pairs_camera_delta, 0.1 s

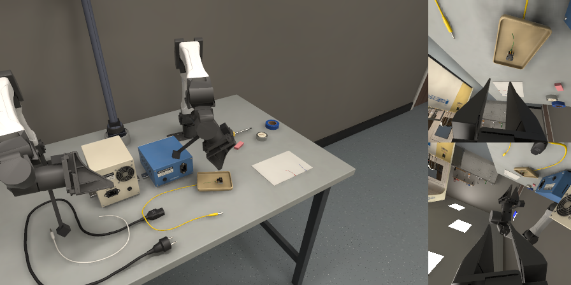R -264 106 716, 90 -15 41, -41 8 91, 34. L 13 69 935, 51 71 48, -8 -51 85, 34. Camera 680, 0 -83 -56

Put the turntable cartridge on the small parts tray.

R: position x=+0 y=+0 z=+0 | L: position x=-2 y=-13 z=-3 rotation rx=+0.7 ry=-0.3 rz=+0.0 grip=-1
